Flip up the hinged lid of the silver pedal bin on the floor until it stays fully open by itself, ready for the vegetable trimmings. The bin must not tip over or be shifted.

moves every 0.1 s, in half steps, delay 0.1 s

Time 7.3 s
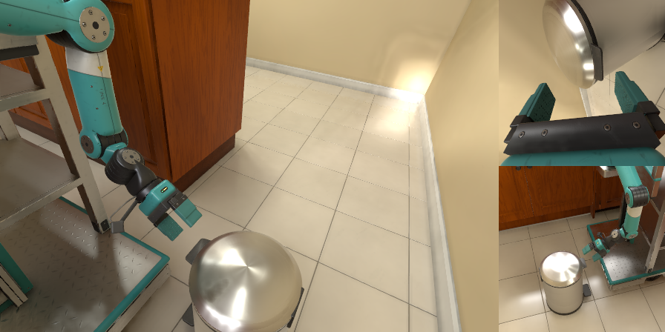C536 R471619350573557463449582526094e423521381

R518524488
R538548478
R549556471
R548544476
R537524480
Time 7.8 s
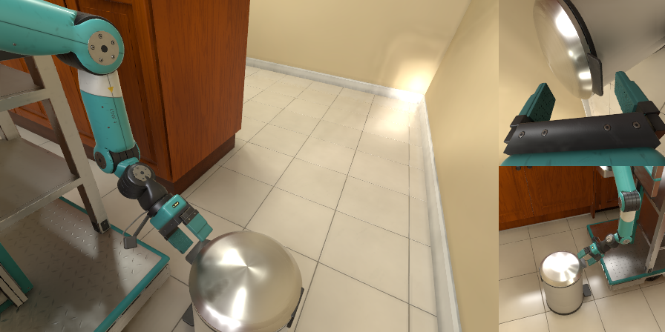C536 R480629345573557462449582526094e431531373

R526504486
R513480495
R504464499
R498450502
R500442500
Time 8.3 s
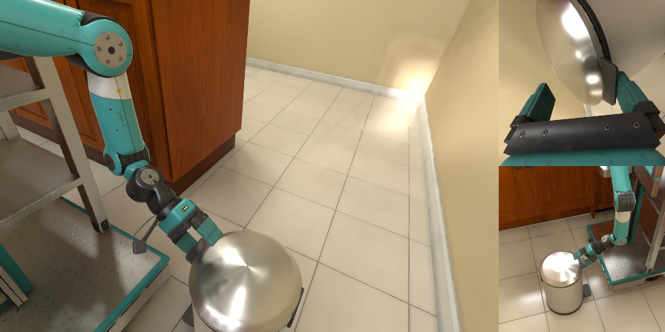C536 R483624344573557463449582526094e435525372

R504428497
R509416494
R518408490
R528400486
R537398482
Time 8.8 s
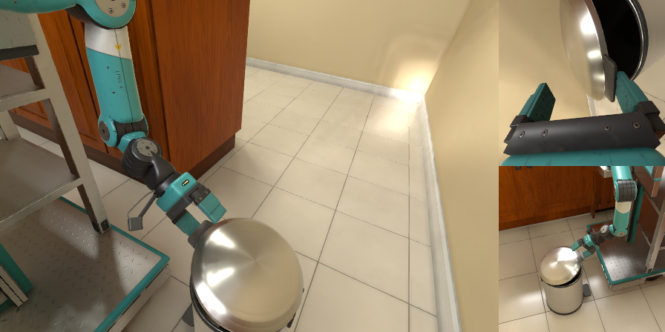C536 R487602342573557463449582526094e440503373

R546400476
R555404472
R563408469
R568420465
R577422459
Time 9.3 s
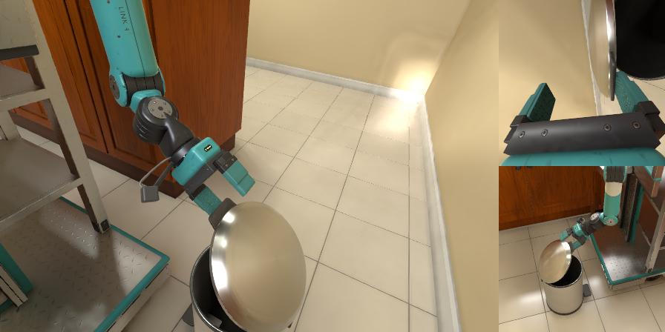C536 R501578334573557463449582526094e449479360

R583432458500500500500
R585440458
R587450455
R589458455
R589468455
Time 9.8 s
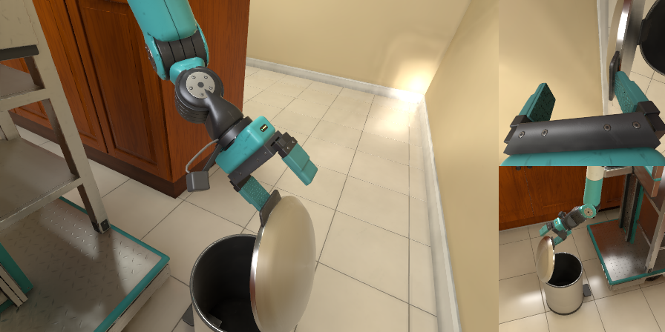C536 R523563323573557462449582526094e456467342

R583478458
R570490463
R561496469
R548500474
R537500482
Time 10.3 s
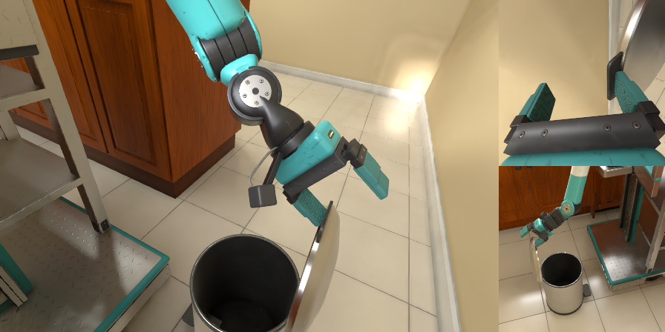C536 R541560314573557462449582526094e462470331

R522500489
R513500493
R505500497
hold
R500500500
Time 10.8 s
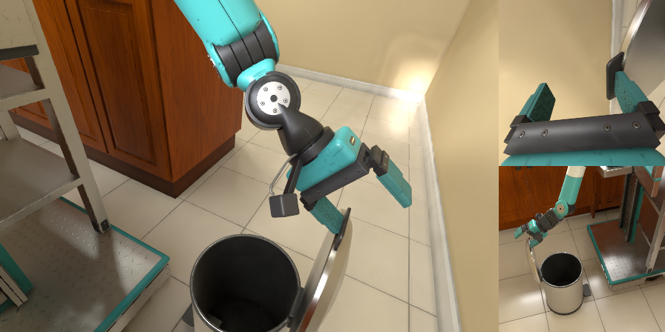C536 R544561312573557463449582526094e463471329

hold
hold
hold
R480482510
R456464524
R434446536
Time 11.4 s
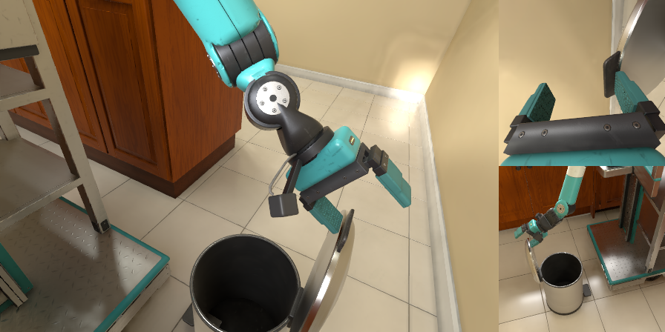C536 R541558313573557463449582526094e461467331

R422442539
R417434544
R417434544
R428444537
R443458528
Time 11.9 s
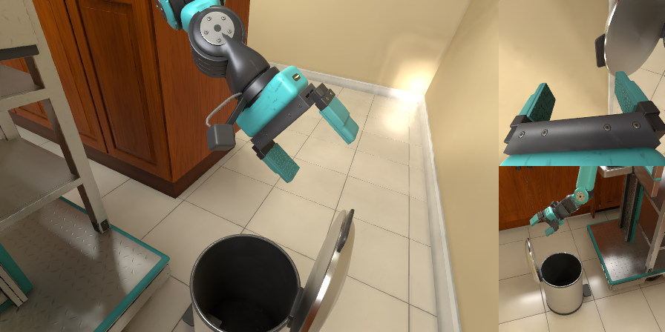C536 R522543324573557463449582526094e447449338

R466476515
R487490505
hold
hold
hold
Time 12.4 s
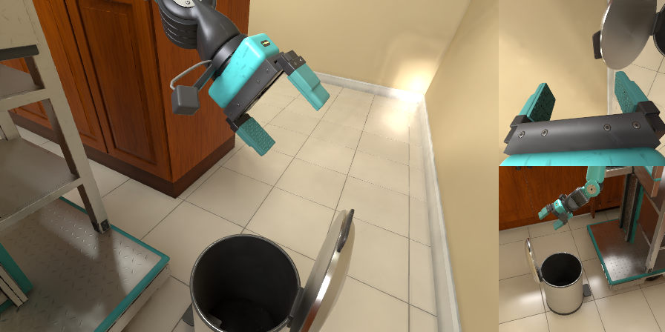C536 R516538327573557463449582526094e443446340

hold
hold
hold
hold
hold
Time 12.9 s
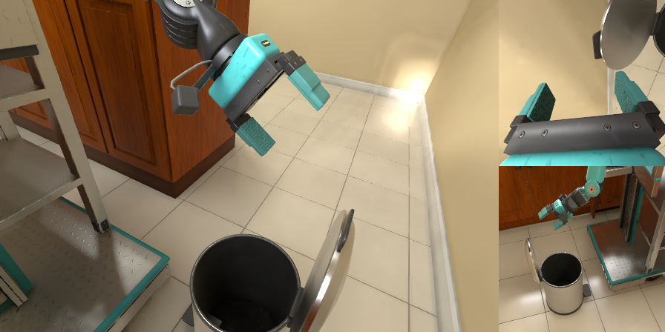C536 R516538327573557463449582526094e443446340

done
